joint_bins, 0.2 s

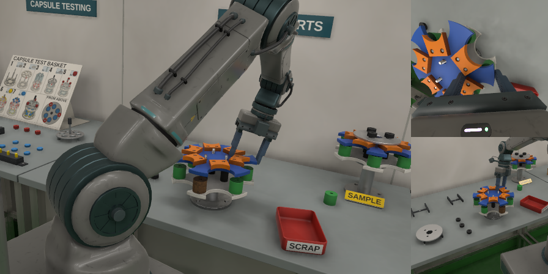R joints 22 44 33 83 -11 66 -29, 614 25 140, -15 20 -97, 60 -76 -25, 68. Torso joints 549. Base. Camera -242 -330 476, 83 47 -30, 52 -85 8

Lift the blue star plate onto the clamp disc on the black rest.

129 122 134 125 128 137 133 65 128 128 128 128
